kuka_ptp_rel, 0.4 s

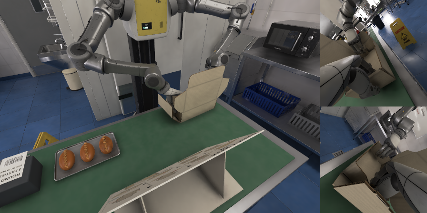R joints 47 48 -68 106 63 -39 -35, 618 -108 915, 35 0 -94, -4 100 -1, 0, tips 17 43 134, 25 57 135, 6 56 135, -11 54 129. L joints 67 54 -108 107 34 -10 22, 571 118 902, 18 -3 -98, -16 98 -6, 23, tips 15 -31 135, 25 -70 136, 6 -71 136, -12 -72 132. Torso joints 861. Base. Camera 1112 -461 1420, -70 36 -62, 47 88 -2

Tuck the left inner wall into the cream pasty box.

R: PTP_REL {A1 -0.03, A2 0.03, A3 0.02, A4 0.08, A5 -0.07, A6 -0.01, A7 0.05}
L: PTP_REL {A1 -0.03, A2 0.48, A3 -0.15, A4 0.21, A5 -0.07, A6 0.25, A7 -0.16}
L: GRIP(0.0)
L: SET_thumb({thumb_x 3.5, thumb_y -29.4, thumb_z -13.6})
L: SET_index({index_x -2.9, index_y 17.5, index_z -7.5})
L: SET_middle({middle_x -0.6, middle_y 11.8, middle_z -4.8})
L: SET_ring({ring_x 0.1, ring_y 5.0, ring_z -1.1})
